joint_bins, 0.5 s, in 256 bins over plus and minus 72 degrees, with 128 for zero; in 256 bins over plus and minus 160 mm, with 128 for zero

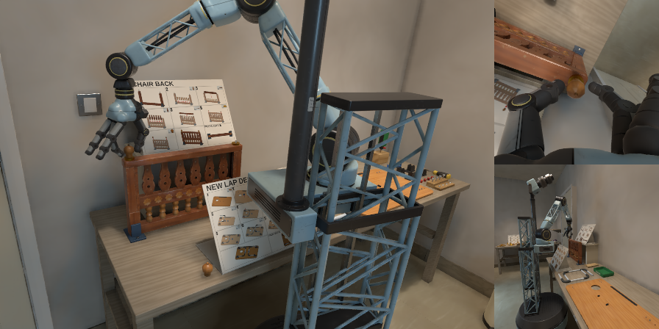R joints -38 31 27 96 -16 58 -51, 430 572 1089, 0 -1 -100, -51 86 -1, 43, tips 0 -34 176, 30 124 157, 0 32 178, -30 125 157. Torso joints 534. Base. Camera -725 641 1469, 85 -38 -35, -39 -92 6

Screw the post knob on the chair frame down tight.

142 133 149 129 114 131 49 72 128 128 128 128 129 128 128 128 128 128 128 128 128 128 128 128
